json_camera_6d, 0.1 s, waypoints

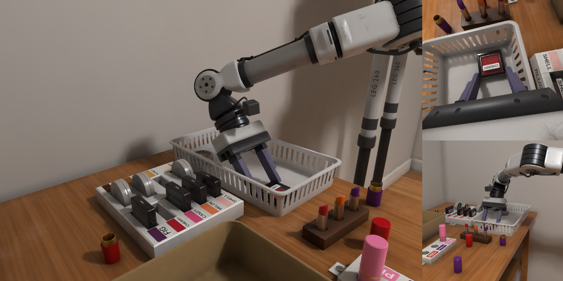R 104 85 603, 44 88 -17, -75 26 -62, 55. Camera 316, -3 -93 -36
{"arm": {"position": [0.104, 0.085, 0.603], "rotation": [0.499, -0.398, -0.769, -0.745, 0.256, -0.616], "gripper": 0.055}}

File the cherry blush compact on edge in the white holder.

{"arm": {"position": [0.102, 0.038, 0.585], "rotation": [0.497, -0.396, -0.772, -0.748, 0.255, -0.612], "gripper": 0.050}}
